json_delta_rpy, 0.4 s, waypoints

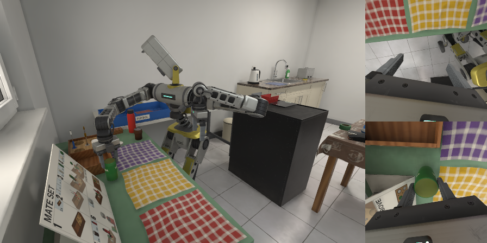R 545 2 99, 0 0 -100, -100 8 0, 55. L 250 320 242, 0 0 -100, -64 -77 -1, 110. Base. Camera 902 746 592, -73 -58 -35, -62 78 -1

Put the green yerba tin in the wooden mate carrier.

{"right": {"position": {"x": 0.1, "y": -4.2, "z": 55.3}, "grip": 0.48}, "left": {"position": {"x": -0.2, "y": 0.0, "z": 0.1}}, "base": {"forward": -0.1, "left": 0.0, "turn_left": 0.0}}
